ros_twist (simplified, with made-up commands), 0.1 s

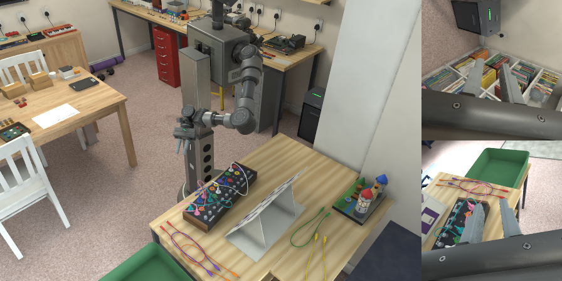R -432 -341 1086, -65 -57 -50, -66 75 -1, 25. L 639 226 1158, 76 -5 -64, 63 -19 76, 25. Base. Camera -1014 -1430 2115, 45 64 -62, 81 -58 -2

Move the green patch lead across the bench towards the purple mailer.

right_twist: {linear: {x: 0.138, y: -0.251, z: 0.016}, angular: {x: 0.03, y: -0.12, z: -0.14}}
right_gripper: {position: 0.025}
left_twist: {linear: {x: 0.000, y: 0.000, z: 0.000}, angular: {x: 0.00, y: 0.00, z: 0.00}}
left_gripper: {position: 0.025}
cmd_vel: {linear: {x: 0.000, y: 0.000}, angular: {z: 0.00}}
